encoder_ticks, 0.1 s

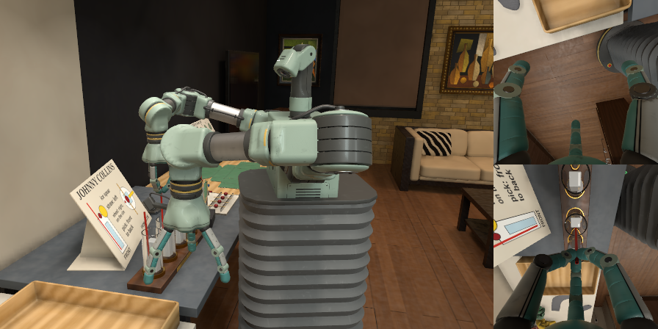R joints 105 19 -94 103 -109 107 95, 448 -32 273, -2 0 -100, -70 72 1, 1, tips 0 -7 146, 8 5 147, -8 5 147. L joints 1 110 0 124 -102 96 -87, 320 439 272, 0 0 -100, 0 -100 0, 142, tips 0 82 147, 71 -41 147, -71 -41 147. Torso joints 439. Base. Camera 251 1141 670, -6 -96 -26, -100 6 1
3242,2263,980,3215,806,3262,3126,1,0,-7,146,8,5,147,-8,5,147,2062,3296,2049,3458,889,3142,1060,142,0,82,147,71,-41,147,-71,-41,147,439,0,0,2048

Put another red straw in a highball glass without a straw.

3212,2257,962,3220,784,3244,3143,0,0,-2,143,-1,1,142,-1,1,142,2063,3296,2049,3459,888,3143,1060,142,0,82,147,71,-41,147,-71,-41,147,439,0,0,2048
